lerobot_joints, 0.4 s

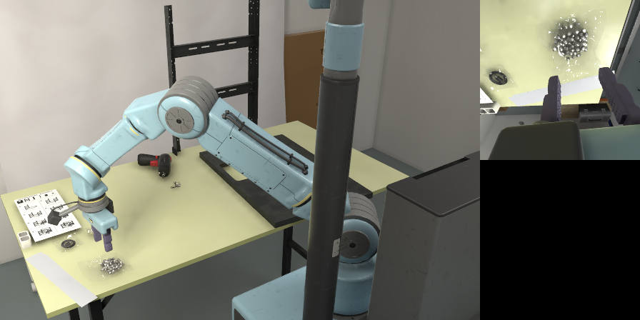R joints -51 48 -14 84 -3 58 99, 498 400 838, 0 -1 -100, -99 -15 0, 44. Torso joints 458. Base. Camera -531 645 1539, 76 -48 -44, -54 -84 0
{"j1.pos": -50.6, "j2.pos": 48.2, "j3.pos": -13.6, "j4.pos": 83.9, "j5.pos": -2.5, "j6.pos": 57.9, "j7.pos": 98.8, "grip.pos": 61, "t1.pos": 458.1, "forward.pos": 0.0, "left.pos": 0.0, "turn_left.pos": 0.0}

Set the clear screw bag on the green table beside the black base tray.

{"j1.pos": -51.9, "j2.pos": 50.9, "j3.pos": -13.4, "j4.pos": 81.3, "j5.pos": -2.0, "j6.pos": 57.8, "j7.pos": 100.2, "grip.pos": 61, "t1.pos": 458.1, "forward.pos": 0.0, "left.pos": 0.1, "turn_left.pos": 0.0}
